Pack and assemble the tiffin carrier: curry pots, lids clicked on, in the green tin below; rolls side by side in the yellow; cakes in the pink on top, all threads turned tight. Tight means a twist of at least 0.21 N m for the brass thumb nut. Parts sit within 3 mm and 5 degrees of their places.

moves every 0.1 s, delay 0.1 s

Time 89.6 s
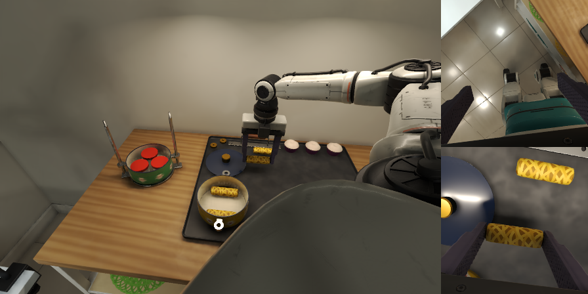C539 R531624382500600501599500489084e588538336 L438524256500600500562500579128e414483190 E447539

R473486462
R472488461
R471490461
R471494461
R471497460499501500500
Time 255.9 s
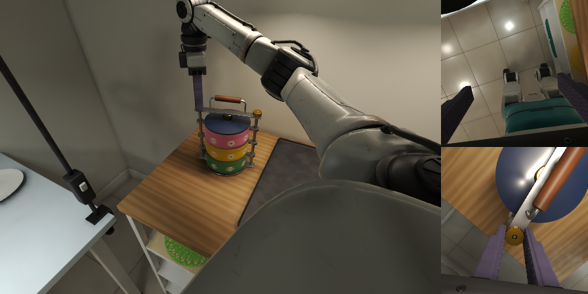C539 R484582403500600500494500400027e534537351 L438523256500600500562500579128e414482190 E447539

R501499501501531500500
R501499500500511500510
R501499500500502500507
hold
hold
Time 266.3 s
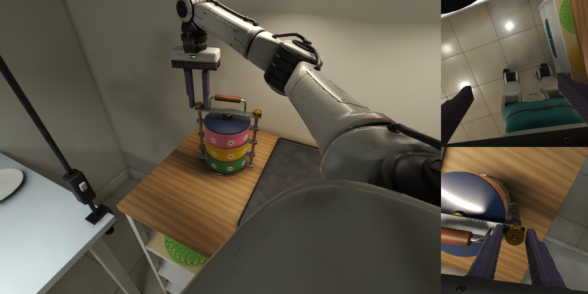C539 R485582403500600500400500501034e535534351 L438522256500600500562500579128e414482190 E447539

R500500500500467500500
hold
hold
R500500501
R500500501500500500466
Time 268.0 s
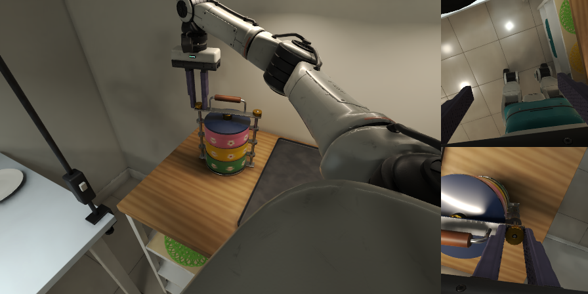C539 R484582403500600500411500545027e535534351 L438522256500600500562500579128e414482190 E447539

R500500500500555500500
R500500500500556500500
R499500500500556500500e500497500
R499500500500555500500
R499500500500555500500
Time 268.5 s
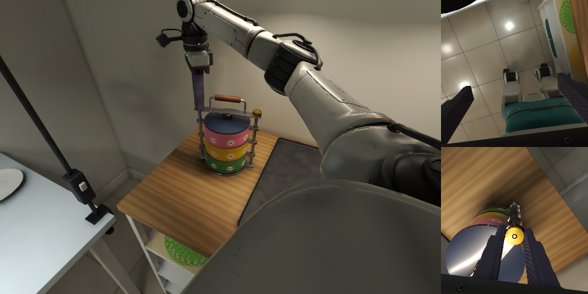C539 R485582403500600500494500600027e535533351 L438522256500600500562500579128e414482190 E447539

R499500500500556500500
R499499501500556500500
R499499501500555500500
R499499501500555500500
R499499501501556500500
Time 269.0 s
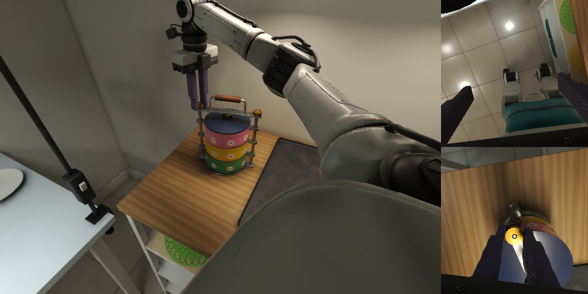C539 R485582403500600499583500555027e534535351 L438522256500600500562500579128e414482190 E447539

R499499501501556500500e500500500
R500499502501555500500
R500499502501555500500
R500499502501556500500
R500499501501556500500e501499500
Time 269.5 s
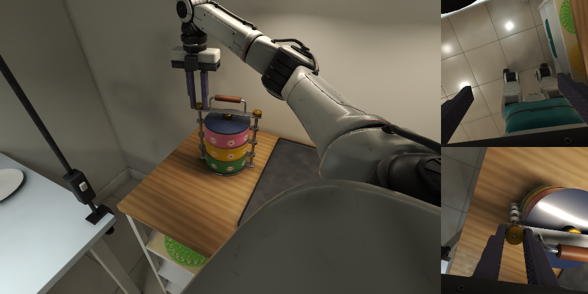C539 R484582403500600500590500456027e534536351 L438522256500600500562500579128e414482190 E447539

R500499501500556500500
R501499501500556500500
R501499501500556500500
R501499501501555500500
R501499501501555499500e500499499
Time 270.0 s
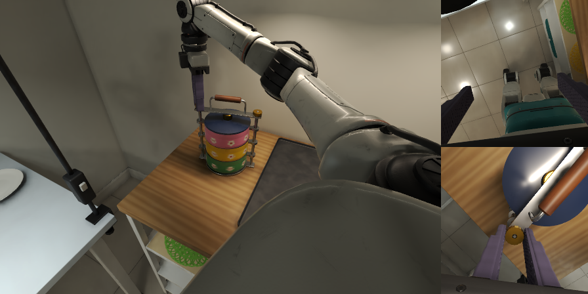C539 R484582403500600500507500400027e534537351 L438522256500600500562500579128e414482190 E447539

R501499501500552499500
R501499500500533500500
R501499500500512500510
R501499500500502500507
hold
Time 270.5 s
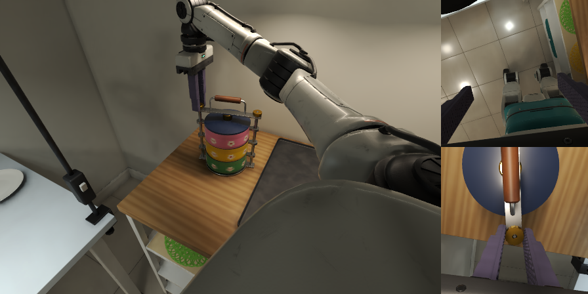C539 R484583403500600500457500410027e534537351 L438523256500600500562500579128e414482190 E447539

hold
hold
hold
R500500500500496500500
R500500500500476500500
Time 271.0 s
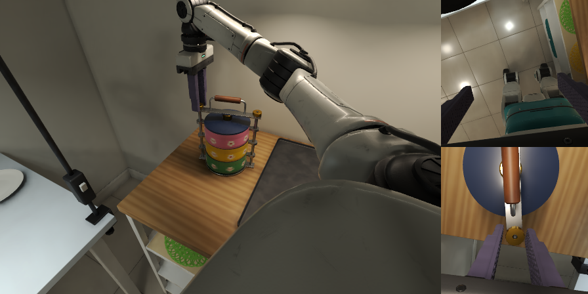C539 R485582403500600500460500409034e534537351 L438523256500600500562500579128e414482190 E447539

R500500500500456500500
R499500500500447500500
R500500500500445500500
R500500500500444500500e502496500 Le501500500
R500500500500444500500
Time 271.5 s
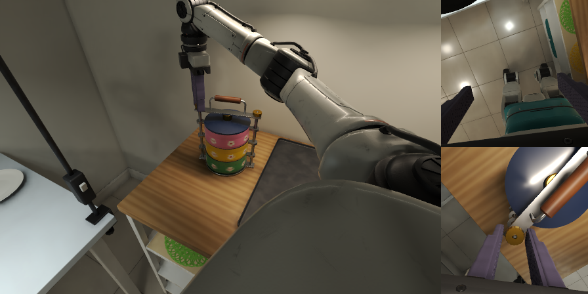C539 R485582403500600500551500414034e534536351 L438523256500600500562500579128e414482190 E447539

R500500500500445500500
R500500500499445500500
R500500500499444500500
R499500499500444500500
R500500499500445500500e502495500
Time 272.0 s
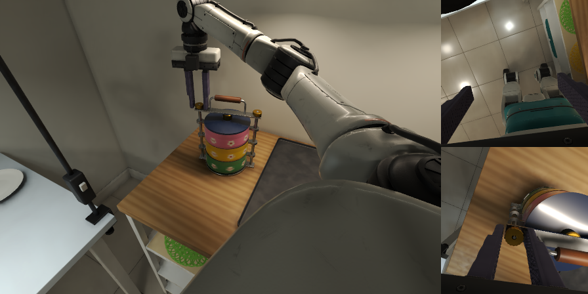C539 R484582403500600500600500501034e534536351 L438523256500600500562500579128e414482190 E447539

R500500500500445500500
R500500501500445500500
R500500500500444500500
R500500500500444500500
R500500500500445500500
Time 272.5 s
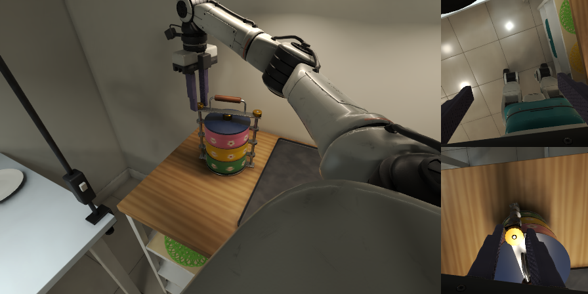C539 R484582403500600500550500587034e534535351 L438523256500600500562500579128e414482190 E447539

R500500500500445500500
R500500500501445500500e504498500
R500500500501444500500
R500500500500444500500
R500500500499445500500
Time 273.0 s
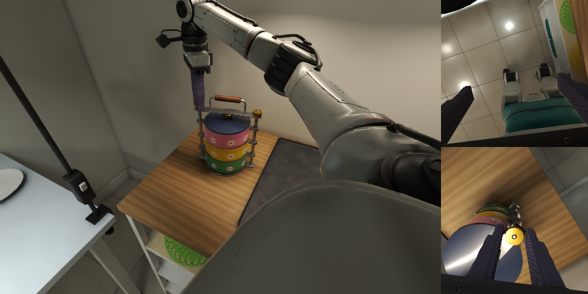C539 R484582403500600500450500586034e535534351 L438522256500600500562500579128e414482190 E447539

R500500500500445500500
R500500500500445500500e501496500
R500500500500445500500
R500499501500444500500
R500500500500448500500
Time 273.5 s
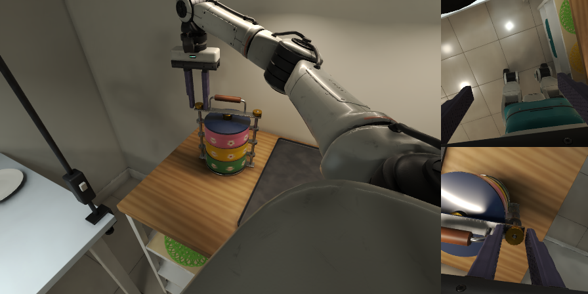C539 R484582403500600500400500500034e535533351 L438522256500600500562500579128e414482190 E447539

R500500500500468500500
R500500500500489500500
hold
hold
R500500500500500500466
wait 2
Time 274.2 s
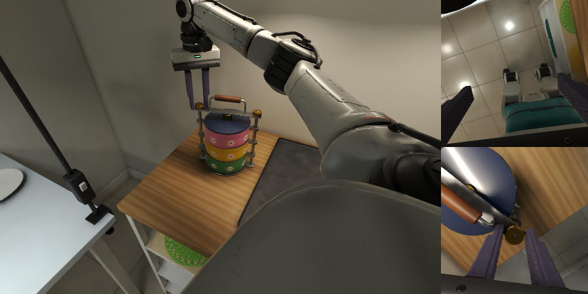C539 R484582403500600500404500472034e535533351 L438522256500600500562500579128e414482190 E447539

hold
hold
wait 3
R500500500500523500500
R500500500500547500500
R500500500500555500500e502499499
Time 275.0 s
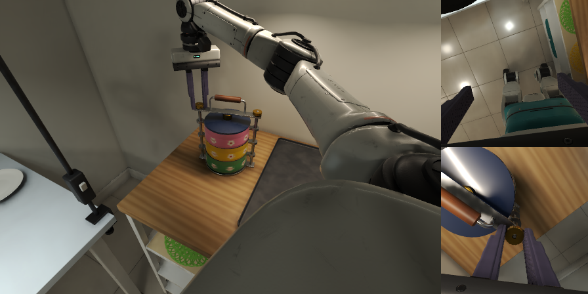C539 R484582403500600500400500495027e535534351 L438522256500600500562500579128e414482190 E447539

R500500500500555500500
R500500500500555500500
R500500500501555500500
R500500500501556500500
R500500500500556500500
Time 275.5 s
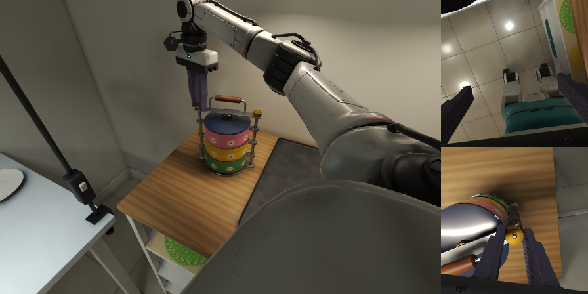C539 R485582403500600500445500584027e535534351 L438522256500600500562500579128e414482190 E447539

R500500500500555500500e499500500
R500500500500555500500
R500500500500556500500
R500500501500556500500e501499499
R500500501501556500500
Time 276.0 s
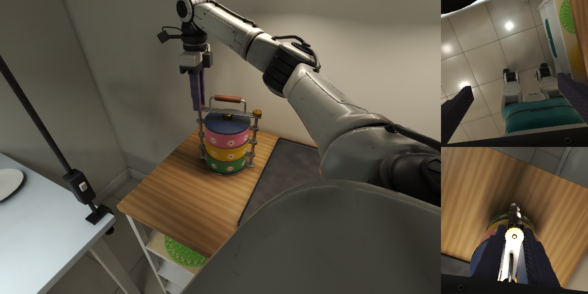C539 R485582403500600500545500589027e535534351 L438522256500600500562500579128e414482190 E447539

R500500501501555500500
R500500501500555500500
R500500501500556500500
R500500501500556500500
R500500501501555500500e500499501
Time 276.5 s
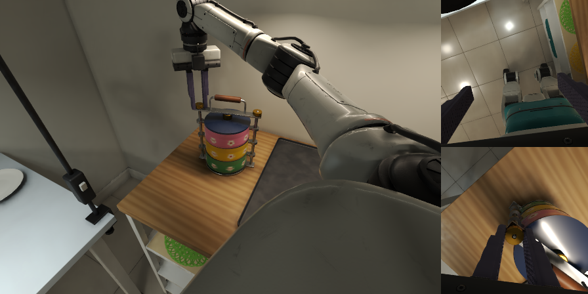C539 R484582403500600500600500506027e534536351 L438522256500600500562500579128e415482190 E447539

R500500501501555500500
R500500501500556500500
R500500501500556500500
R500500501500556500500
R500500501500556500500e499500500
